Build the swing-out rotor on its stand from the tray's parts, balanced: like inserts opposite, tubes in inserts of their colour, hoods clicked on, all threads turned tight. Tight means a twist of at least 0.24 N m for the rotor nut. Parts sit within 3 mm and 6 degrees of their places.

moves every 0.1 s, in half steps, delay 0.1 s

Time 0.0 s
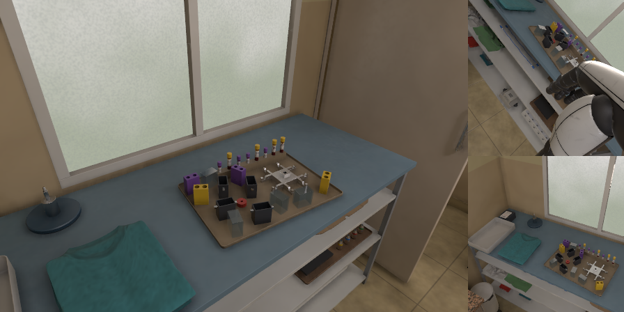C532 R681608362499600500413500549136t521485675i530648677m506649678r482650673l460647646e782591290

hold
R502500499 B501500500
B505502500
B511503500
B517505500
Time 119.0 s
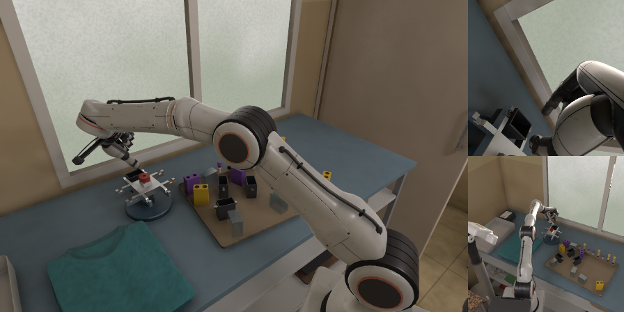C532 R417640463537587533432501573022t521536677i522597678m509562602r486557593l470556582e511569374

Rm500500503l500500502
hold
hold
Rt500499500i500502500m500500501
Rt500488502i501514502m499502516
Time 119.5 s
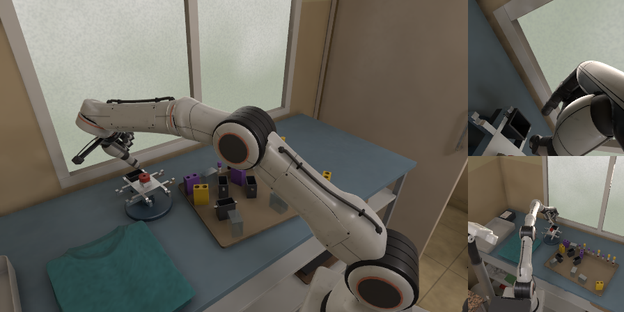C532 R417640464537587533432501573022t521536677i522598678m509561605r486557594l469556584e511570374

Rt500470502i503532502m498514544
Rt500458500i508542500m496551566
Rt501466498i508531498m500574554
Rt500476496i509519497m502566527
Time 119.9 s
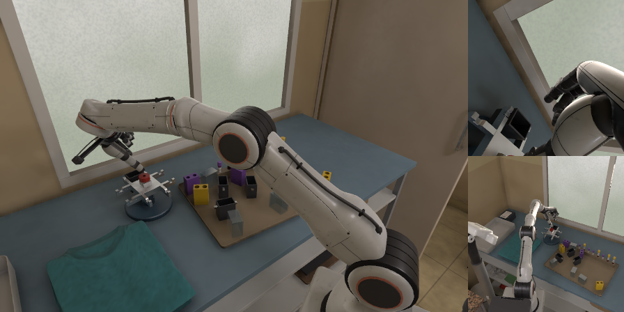C532 R417640464537587533432501573090t521501679i527636680m506590664r486557594l469556584e511570374

Ri505508497m503540505
Ri503506498m502519500
hold
Ri500499501m500500499
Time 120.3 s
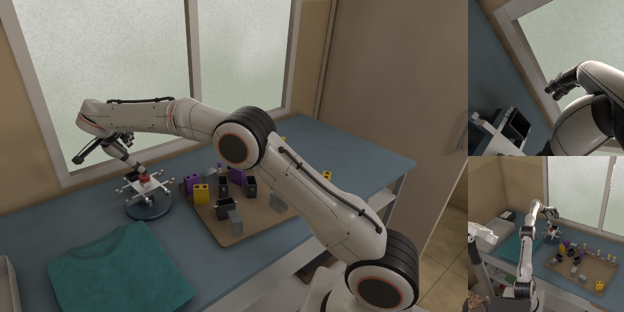C532 R417640464537587533432501573136t521485675i534649677m509647678r486557594l469556584e511570374

R512498500499498502500t500505501i500489501m500491499
R526498500499494502500t500511501i500485501m500488500
R548498502498488503500t500514501i500488500m500487500
R570502501494482506500t500513500i500490500m500487501
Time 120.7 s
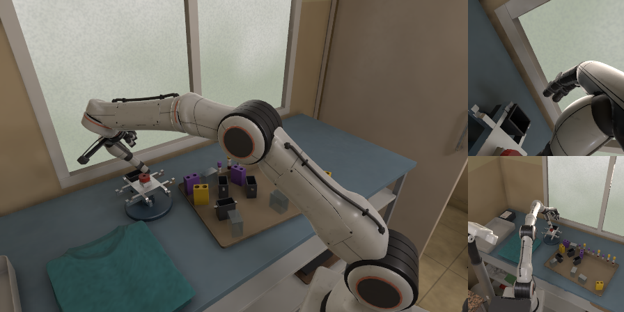C532 R422640464535587535429501570118t522495677i534634678m509636678r486557594l469556584e516563373

R591504502493480507500t500511500i500488500m500488500
R602504503492478509500t500512500i500488500m500488500
R607506503490476508500t500512500i500489500m500488500
R608506504490474508500t500511500i500488500m500488500
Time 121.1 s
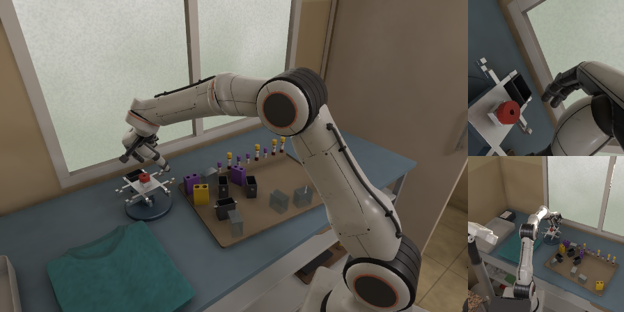C532 R442641465524590536417499556089t521510677i534621678m509621678r486557594l469556584e536547370

R601506504491476506500t500510500i500488500m500488500
R585504504491482504500t500510500i500488500m500488500
R571504504492484502500t500510500i500488500m500488500
R562504503492486502500t500510500i500490500m500490500
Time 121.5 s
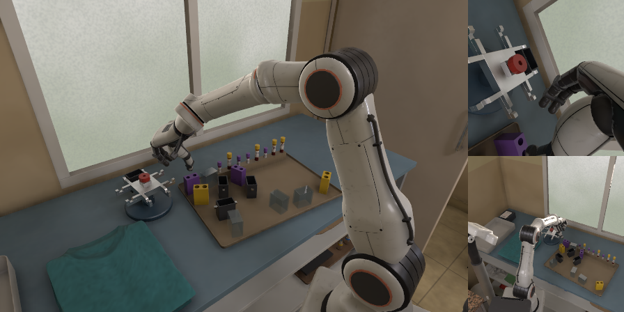C532 R460643465515593535409499542061t521522677i534605678m509605678r486557594l469556584e549540367

R563502504492486502500t500510500i500495500m500495500
R563502504493486503500t500500499m500499500
R562502503493486503500t500507499i500494499m500495499r500500498l501500499
R566504504493486503500t500502500i500499500m500499500r499500500l501500501
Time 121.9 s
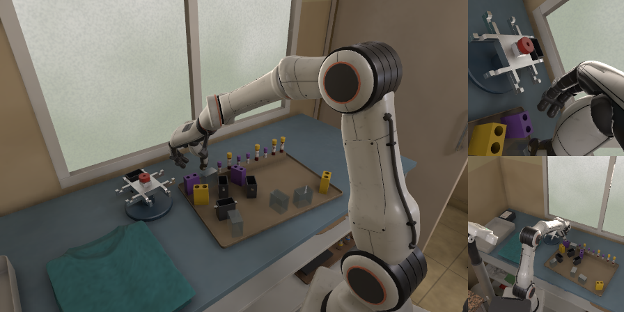C532 R472644466509594533405498532049t521529676i534599678m509600678r486557594l470556584e556537366

R573504503492484502500r499500500
R578504504492480502500t500501500i500501500m499500500r500500501l500500501
R587504505491478504500t500499500i500501500m500501500
R596506506489476503500t500503500i500499500m500499500
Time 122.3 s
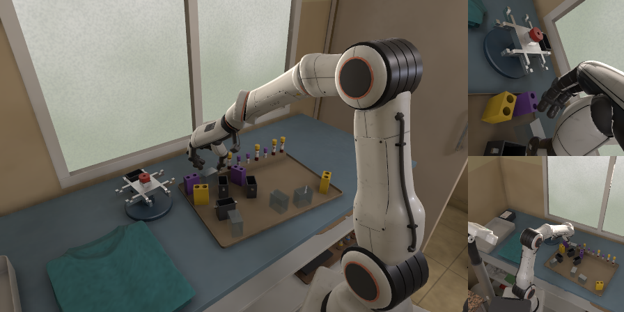C532 R486645467504595530402497520044t522533676i534598678m509598678r486557594l470556585e561536365

R605508506487474501500t500508499i500496499m500496499r500500497l500500497
R603510508487474501500t501513498i499494499m500494499r500500496l501500496
R603512508487476501500t500499500i500502500m500502500r500500501l500500501
R597516507487476499500i500504501m500504501r500500502
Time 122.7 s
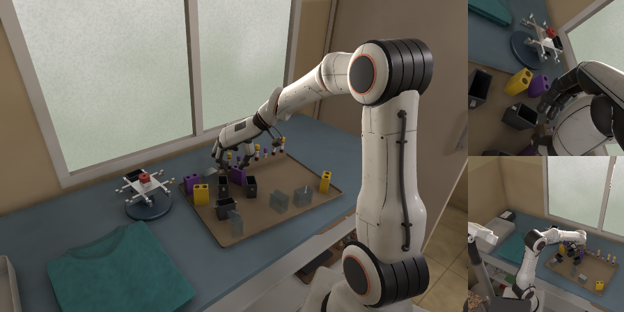C532 R508646468496597524400495501031t522542675i533594677m509594677r486557591l470556582e567537369

R572520505489482498500l500500503
R545522504492490497500
R521516501495494497500
hold
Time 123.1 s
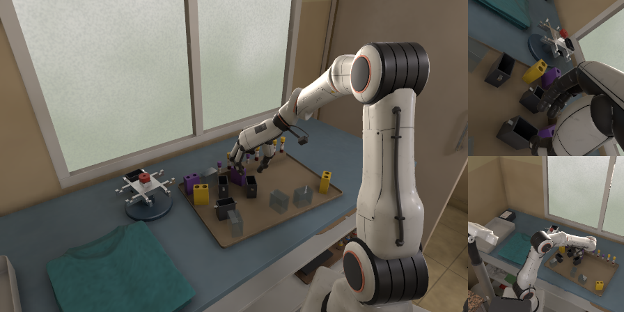C532 R521651469493598518401495490043t522534676i533599678m509599678r486557594l470556585e571539376

R501500498
hold
hold
R501506498
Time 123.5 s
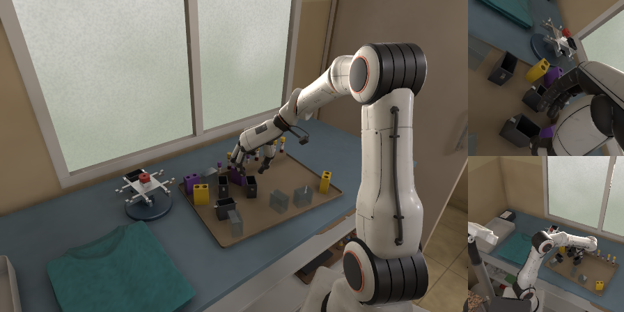C532 R521651469494598517401496489043t522534676i533599678m509599678r486557594l470556585e571540377

R501514498
R499530497
R499542497
R499542497
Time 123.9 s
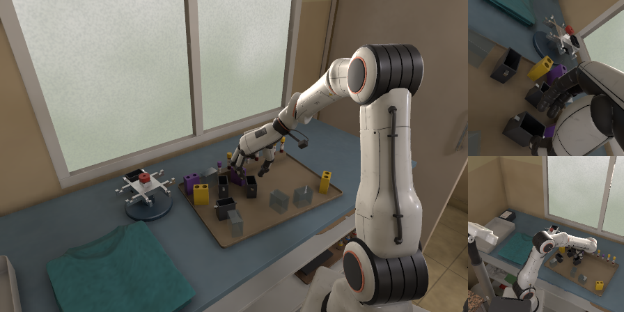C532 R521656469494598517401496489043t522534676i533599678m509599678r486557594l470556585e570540379

R501530498
R501514498
hold
hold
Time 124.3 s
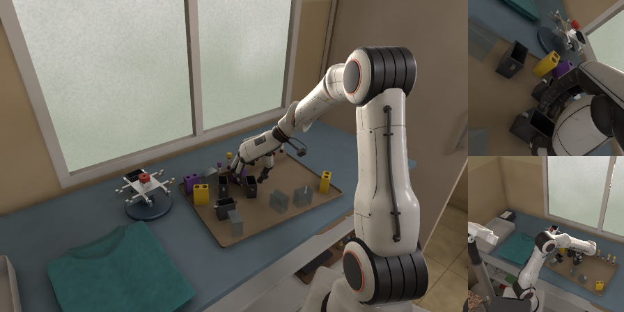C532 R521662469494598517401496489043t522534676i533599678m509599678r486557594l470556585e570542382

Rt500503500i500496500m500496500
Rt500504500i500495500m500495500
Rt500504500i500495500m500495500
Rt500503500i500495500m500495500
Rt500503500i500495500m500495500
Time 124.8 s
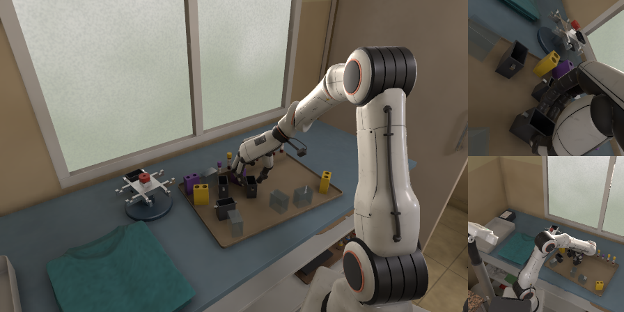C532 R521662469494598517401496489035t522538676i533594678m509595678r486557594l470556585e570542382

Rt500499500i500499500m500499500
Rt500510498i499496499m500496498r500500498l501500498
Rt501519495i499492497m500493496r500500496l501500496
Rt502525493i499489496m500490495r500500496
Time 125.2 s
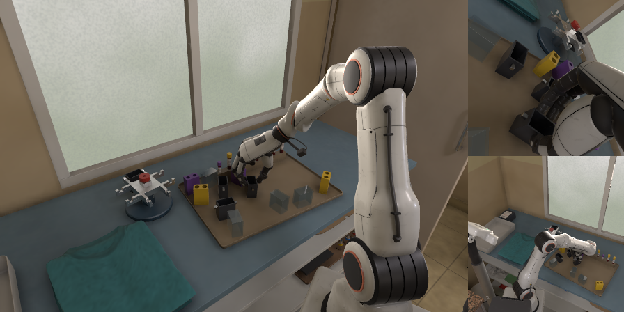C532 R521662469494598517401496489032t522539676i533592678m509592678r486557593l470556584e570542382

Rr500500496l501501496
Ri498488497m499488497r500500496l501501496
Ri498488497m499488496r500500496
Rr500501496l500501497
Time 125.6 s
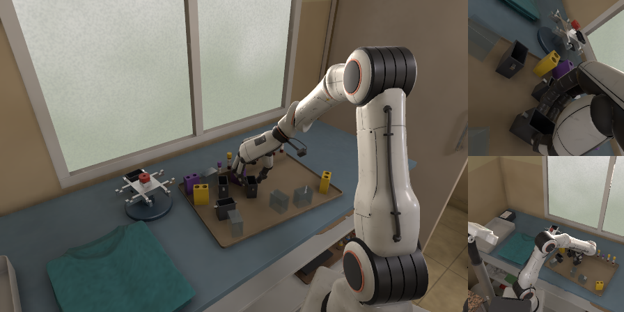C532 R521662469494598517401496489030t522540676i533592678m509592678r486557587l470557579e570542382

Rr500501496l500501497
hold
R499488497r499501496l500501497
R499472497
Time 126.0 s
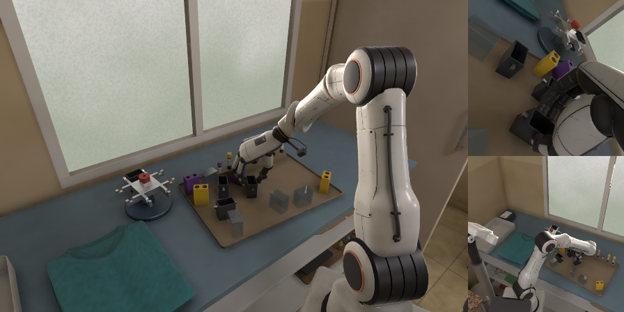C532 R521662469494598517401496489030t522540676i533591678m509591678r486558583l470558575e570542382

R484446495500498500500
R464424489500494500500r500502498l500501498
R439420481500488500500
R422430475500486500500
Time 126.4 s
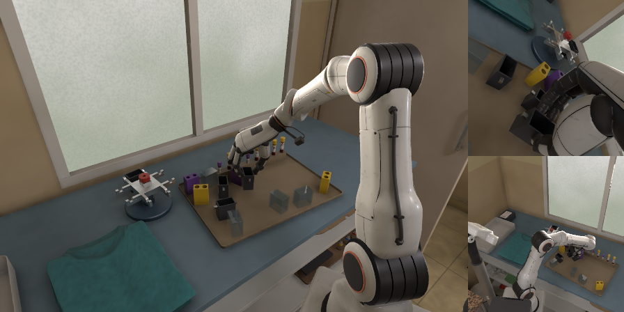C532 R516649468493598517401496486030t522540676i533591678m509591678r486559580l469559573e569540377

R407446472498484499500t502524493r499502499
R400458471500482500500
R397468469499482502500
R400472468499482502500
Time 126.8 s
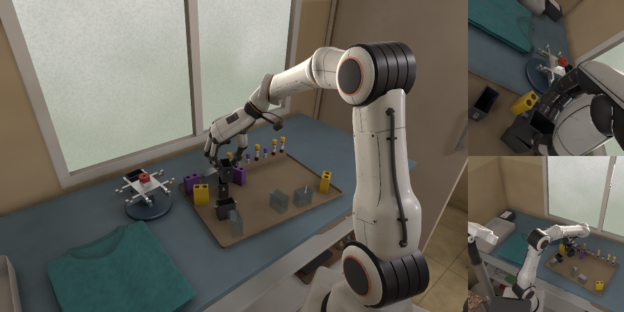C532 R495639462492598516404497473030t522540676i533591678m509591678r485561579l469559572e564539374

R397474469499480502500
R396474470501480503500
R397476469501482503500
R397474469501482503500
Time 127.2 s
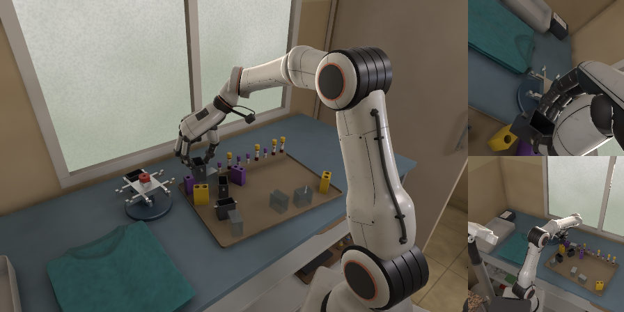C532 R470633454490599514409497458030t522540676i533591678m509591678r485561579l469559572e554542377

R397474469500482504500
R397474469500482504500
R399476470501482503500
R399476470501482503500
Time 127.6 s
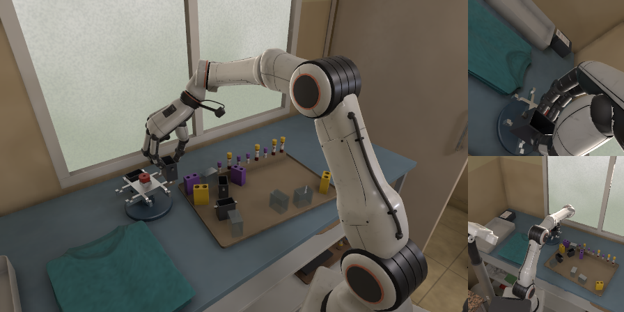C532 R450628448488599513415497447030t522540676i533591678m509591678r485561579l469559572e546547380

R397482469501482503500
R397490469499482502500
R405514471498482503500
R422542477500486504500
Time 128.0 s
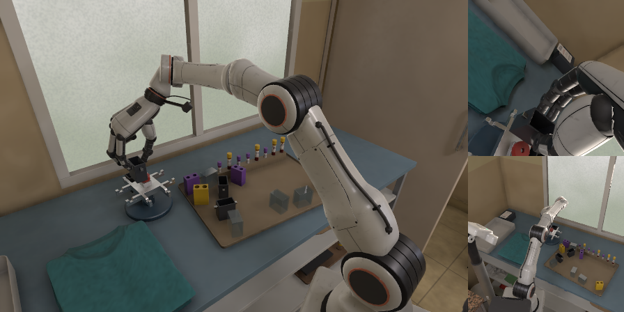C532 R425627440487599510424497435030t522540676i533591678m509591678r485561579l469559572e529561387

R450552485501492503500
R479542492501496503500
R498522499
R504506500
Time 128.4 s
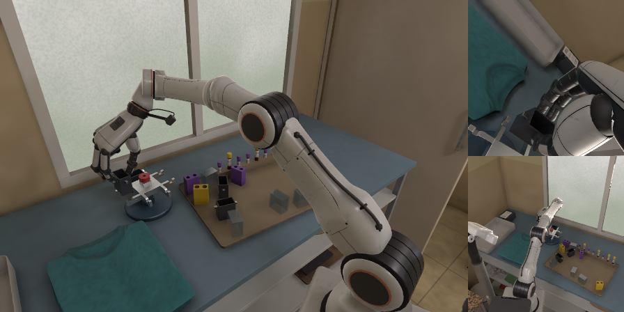C532 R417636438487599509427496432030t522540676i533591678m509591678r485561579l469559572e523567389

hold
hold
hold
R501500498503500499500
R502504497505500496500
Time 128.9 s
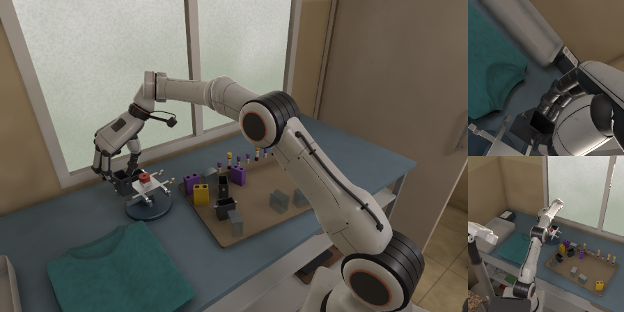C532 R418636438485598510427496432030t522540676i533591678m509591678r485561579l469559572e524567388

R502508497
R501508498
R501508498
R501508498
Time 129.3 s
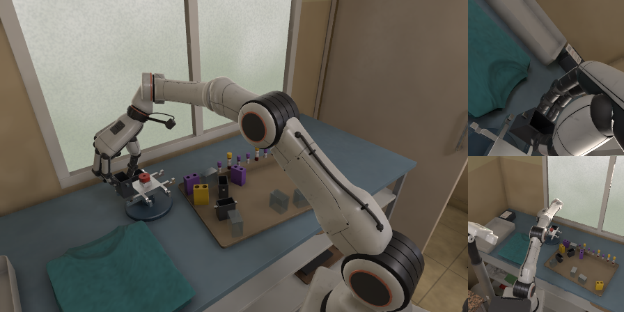C532 R418638438487599511427499432030t522540676i533591678m509591678r485561579l469559572e523567388

R503508499
R503508499
hold
hold
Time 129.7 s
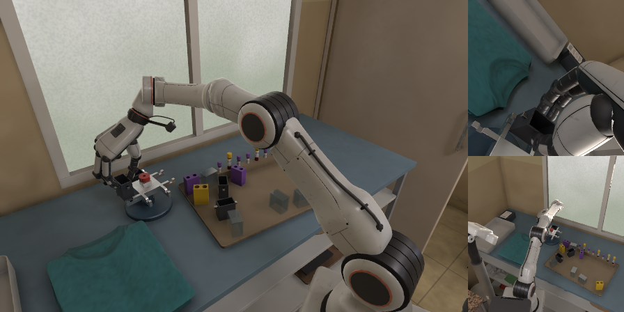C532 R418641438487599511427498432030t522540676i533591678m509591678r485561579l469559572e523567388

hold
R503502499
R503510499
R503520499
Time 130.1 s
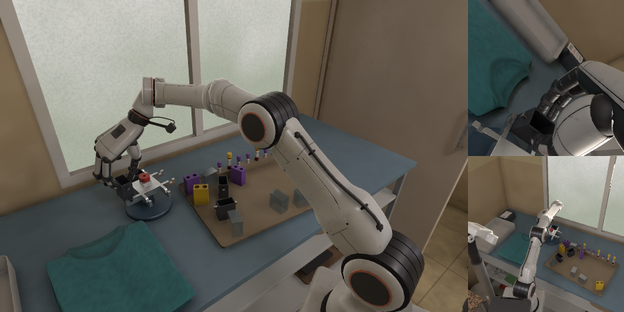C532 R418642438487599511427499432030t522540676i533591678m509591678r485561579l469559572e523567388

R501528498
R501530498
R502532497
R504524498
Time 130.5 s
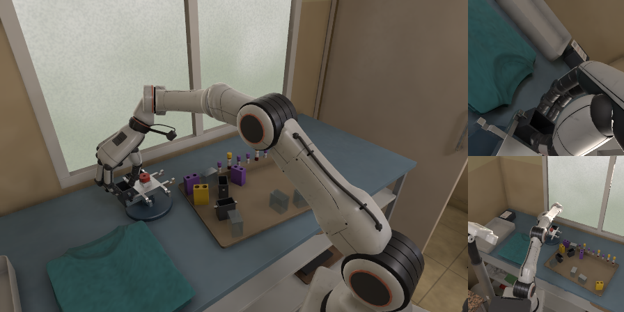C532 R417648438487599511427499432030t522540676i533591678m509591678r485561579l469559572e522568389

R503514499t502518495i499491497m500492497
R503504499t501506499i500497499m500497499
Rt500499500i500501500m500501500
Ri500501500m500501500
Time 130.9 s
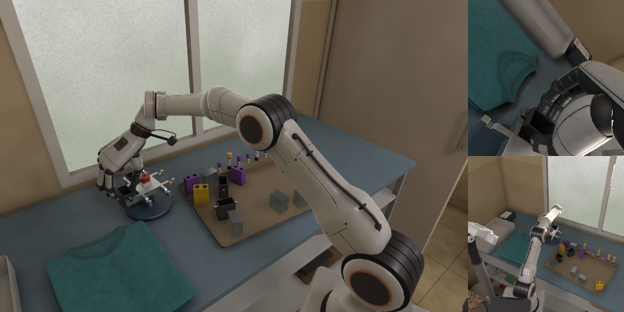C532 R418651438487599511427498432032t522539676i534593678m509593678r485561579l469559572e522568389

Rt500498500i500502500m500501500
Rt500497500m500501500
hold
Rt500497500m500501499
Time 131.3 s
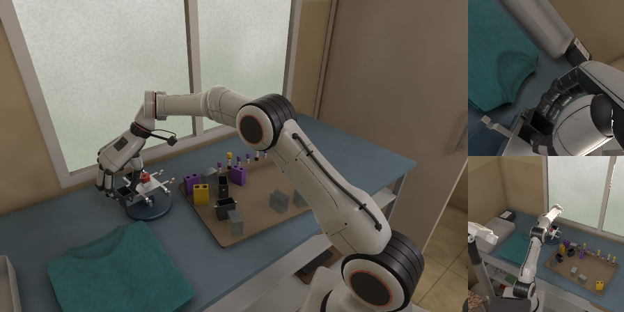C532 R418651438487599511427498432034t522539676i534595678m509594678r485561579l469559572e522568389

Rt500497500
Rt500496501
R502498501t500496501r501500500l499500500
R502494501
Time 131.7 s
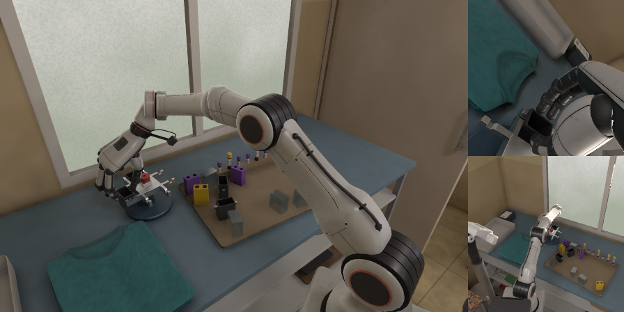C532 R418651438487599511427498432035t522538676i534595678m509595677r485561579l469559572e522568389

R503490499t500496500
Rt500496500
hold
Rt500501500i500502500m500501500r499500504l501500503
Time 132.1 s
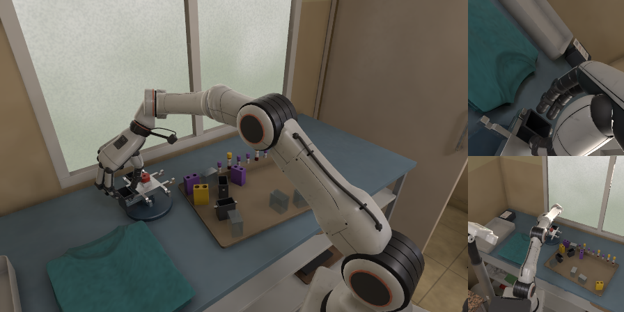C532 R418650438487599512427499432039t522534676i534595678m509595677r486561579l467559572e522568389

Rr499498505l502497506
Rt500502501m500501501r500497510l502497509
R501496498r500497508l501498504
R501482498r500500505l501500502
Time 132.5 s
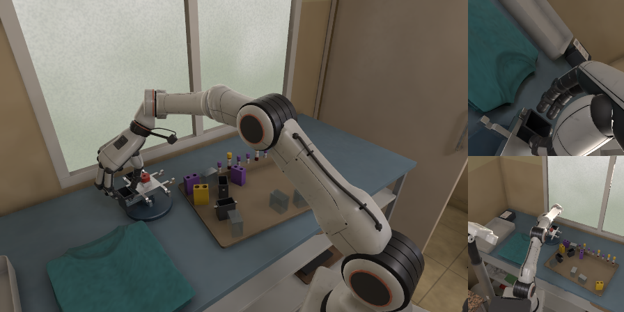C532 R418650438487599511427498432039t522536677i534596678m509597678r486558588l469556580e522568389

R504466500r500500503l501500502
R516442505500502500500r500500503
R533430511500506500500t500498500i500502500m500502500
R562444522500514500500r500499502l500500503
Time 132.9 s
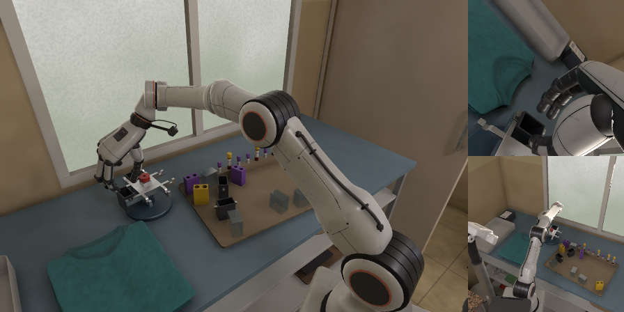C532 R420641439487598512426499432039t522536677i534597678m509597678r486558592l470556582e524566388

R587474531500520500500i500502500
R600496536500524500500
R600506536500524500500r500500501l501499501
R596514534498522499500
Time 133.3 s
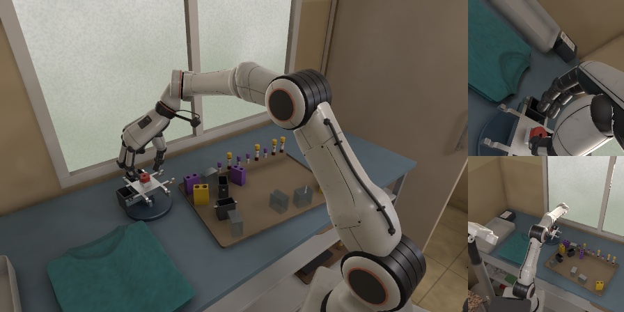C532 R441637447488598514415498447043t522534677i534599678m509599678r486557593l470556584e539552383

R595516536498522499500
R598518535500524500500
R596518534500524500500
R596518534501522498500
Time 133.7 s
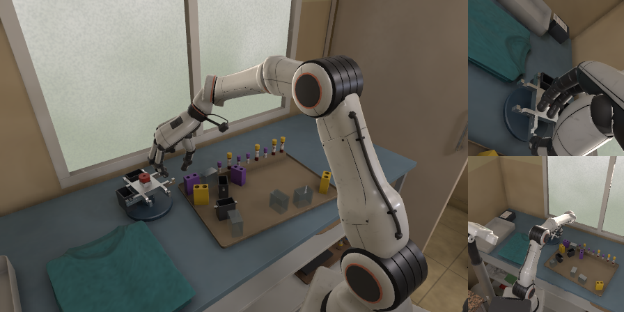C532 R461641455490598515407496462043t522534677i534599678m509599678r486557594l470555585e550545380

R595516536501522498500
R596518534500522500500
R595520533498522499500
R592524534499522497500
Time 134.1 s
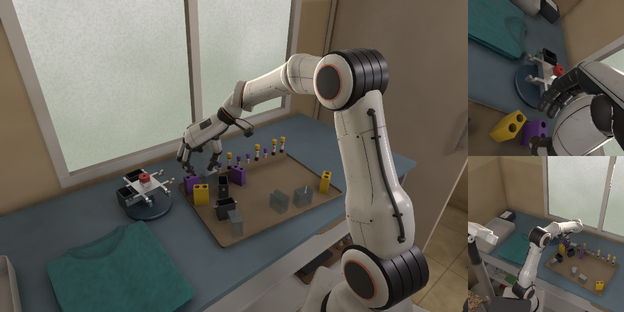C532 R479645462491598516403495476043t522534677i534599678m509599678r486557594l470555585e556543379

R582526530501520498500
R558526520501514498500
R531520510501508498500
R512512503
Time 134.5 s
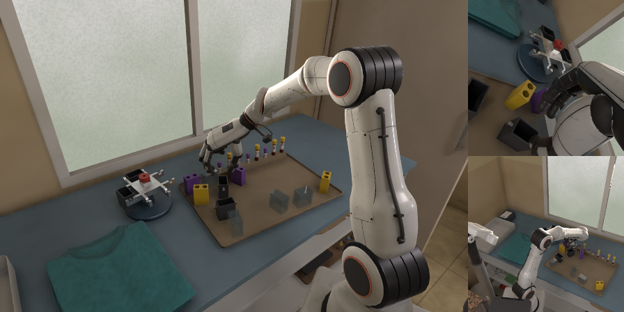C532 R495650468493598517401495489043t522534677i534599678m509599678r486557594l470555585e562542379

hold
hold
hold
hold
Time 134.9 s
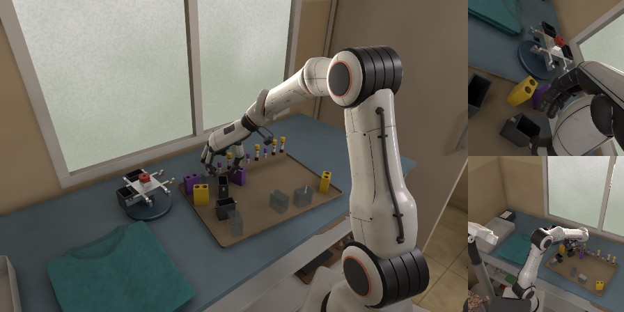C532 R496652469494598517401496490043t522534677i534599678m509599678r486557594l470555585e562542379

hold
R499496497
hold
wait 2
R501508498
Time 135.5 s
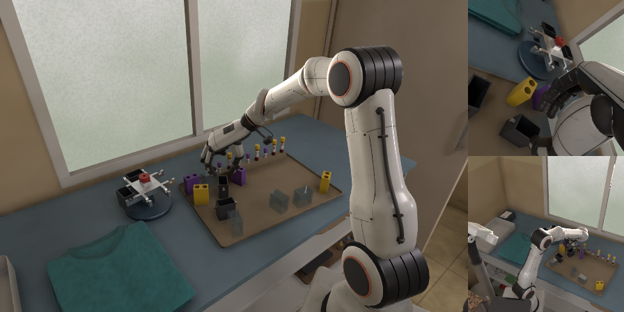C532 R495651468494598517401496490043t522534677i534599678m509599678r486557594l470555585e562542379

R501520498
R501536498
R501542498
R501540498
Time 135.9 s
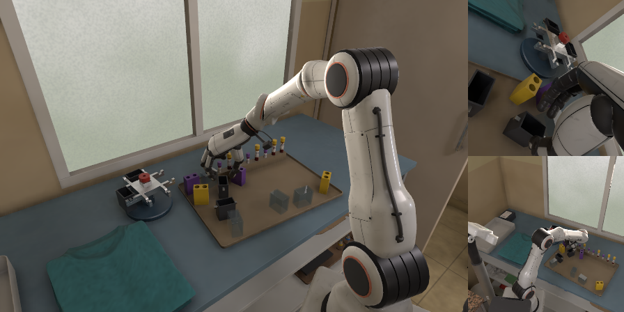C532 R495658468495598517401496490043t522534677i534599678m509599678r486557594l470555585e561543382

R499526497
hold
R502502497
hold
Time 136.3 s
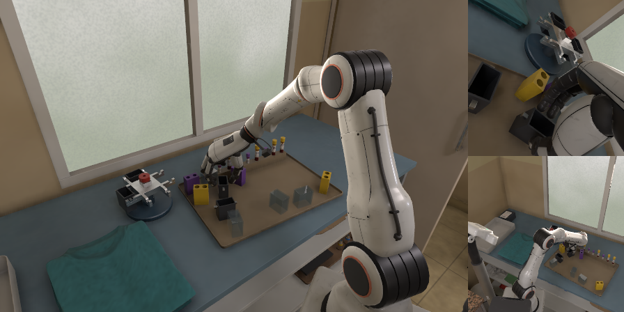C532 R495662468494598517401496490043t522534677i534599678m509599678r486557594l470555585e560544384

Rt500504500i500498500m500497500
Rt500506500i500495500m500494500
hold
Rt499505500i500495500m500494500
